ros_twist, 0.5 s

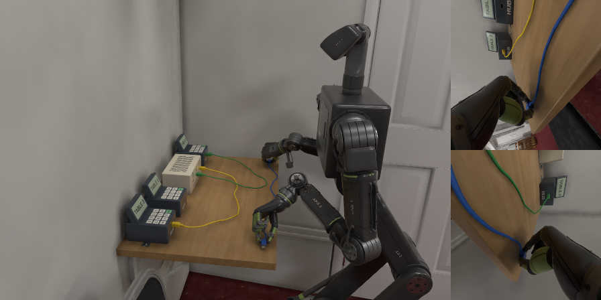R 256 -506 17, -1 -71 -71, 100 -1 0, 3, tips 15 34 124, 16 60 125, 7 43 73, -10 40 64, -21 39 58. L 278 168 18, 3 70 -71, -100 5 0, 4, tips 15 -31 124, 16 -57 126, 6 -44 72, -10 -41 64, -21 -39 58. Base. Camera 297 1283 757, 9 -93 -36, -99 -10 1

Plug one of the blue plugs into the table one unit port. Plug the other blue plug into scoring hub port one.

right_twist: {linear: {x: 0.063, y: 0.081, z: 0.109}, angular: {x: 0.01, y: 0.00, z: 0.54}}
right_gripper: {position: 0.000}
right_thumb: {thumb_x: 0.001, thumb_y: 0.008, thumb_z: -0.003}
right_index: {index_x: 0.001, index_y: -0.009, index_z: -0.003}
right_middle: {middle_x: 0.000, middle_y: 0.001, middle_z: -0.009}
right_ring: {ring_x: 0.001, ring_y: 0.000, ring_z: -0.009}
right_little: {little_x: 0.001, little_y: 0.001, little_z: -0.006}
left_twist: {linear: {x: 0.052, y: -0.039, z: 0.103}, angular: {x: 0.00, y: 0.00, z: -0.55}}
left_gripper: {position: 0.000}
left_thumb: {thumb_x: 0.001, thumb_y: -0.008, thumb_z: -0.002}
left_index: {index_x: 0.002, index_y: 0.007, index_z: -0.002}
left_middle: {middle_x: 0.000, middle_y: -0.001, middle_z: -0.009}
left_ring: {ring_x: 0.000, ring_y: 0.000, ring_z: -0.009}
left_little: {little_x: 0.001, little_y: 0.000, little_z: -0.005}
cmd_vel: {linear: {x: 0.000, y: 0.000}, angular: {z: 0.000}}
